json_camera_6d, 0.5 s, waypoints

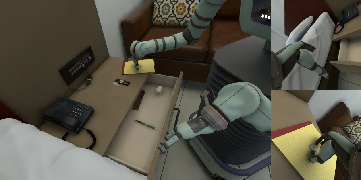R 7 -151 911, 11 71 69, -17 -68 72, 14, tips 14 20 91, 16 56 92, 5 38 53. L 117 157 400, -21 78 59, 91 -7 42, 81, tips 13 10 103, 18 -89 104, 3 -89 105. Camera 681, -11 -71 -69
{"right": {"position": [0.007, -0.151, 0.911], "rotation": [-0.980, 0.194, -0.049, -0.170, -0.676, 0.717], "gripper": 0.014, "thumb": [0.014, 0.020, 0.091], "index": [0.016, 0.056, 0.092], "middle": [0.005, 0.038, 0.053]}, "left": {"position": [0.117, 0.157, 0.400], "rotation": [-0.369, -0.618, 0.694, 0.905, -0.071, 0.418], "gripper": 0.081, "thumb": [0.013, 0.010, 0.103], "index": [0.018, -0.089, 0.104], "middle": [0.003, -0.089, 0.105]}}

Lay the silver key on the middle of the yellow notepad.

{"right": {"position": [0.006, -0.159, 0.904], "rotation": [-0.980, 0.194, -0.050, -0.170, -0.676, 0.717], "gripper": 0.017, "thumb": [0.014, 0.018, 0.091], "index": [0.014, 0.060, 0.091], "middle": [0.005, 0.037, 0.062]}, "left": {"position": [0.117, 0.157, 0.400], "rotation": [-0.370, -0.619, 0.693, 0.905, -0.072, 0.419], "gripper": 0.081, "thumb": [0.013, 0.010, 0.103], "index": [0.018, -0.089, 0.104], "middle": [0.003, -0.089, 0.105]}}
